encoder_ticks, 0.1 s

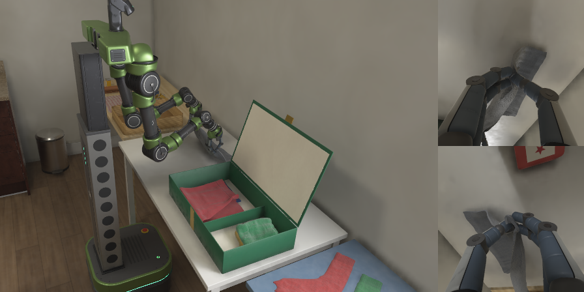R joints -20 3 107 -20 -71 -151, 533 -94 110, 6 0 -100, -99 14 -6, 1, tips 0 -5 145, 12 10 148, -12 16 144. L joints -7 3 113 -15 -76 -158, 540 193 145, 6 0 -100, 96 28 5, 0, tips 0 9 145, 12 -6 146, -12 -6 146. Torso joints 678. Base. Camera -389 -1829 1185, 42 77 -47, 89 -46 5
1817,2081,3268,1822,1239,326,1,0,-5,145,12,10,148,-12,16,144,1968,2081,3339,1874,1184,247,0,0,9,145,12,-6,146,-12,-6,146,678,0,0,2048

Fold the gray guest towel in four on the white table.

1812,2060,3267,1819,1251,337,0,0,24,126,12,-17,133,-12,-1,137,1967,2056,3344,1873,1197,252,0,0,-20,127,12,16,134,-12,17,134,678,0,0,2048
